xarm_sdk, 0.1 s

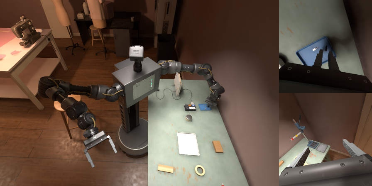R 442 -504 511, 93 -6 -37, -8 -100 -3, 110. L 469 636 30, -4 14 -99, 97 23 -1, 18. Base. Camera 728 -505 1247, -53 41 -74, 61 79 0
right.set_servo_cartesian([442.0, -504.3, 510.8, -175.5, -68.4, -8.8])
right.set_gripper_position(850)
left.set_servo_cartesian([469.0, 636.1, 30.3, -179.7, -8.5, 103.3])
left.set_gripper_position(140)
base.move(0.0, 0.0, 0.0)

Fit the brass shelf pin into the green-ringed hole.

right.set_servo_cartesian([441.5, -504.4, 510.8, -175.4, -68.4, -8.9])
left.set_servo_cartesian([466.5, 620.4, 36.3, -179.7, -2.5, 103.3])
left.set_gripper_position(248)
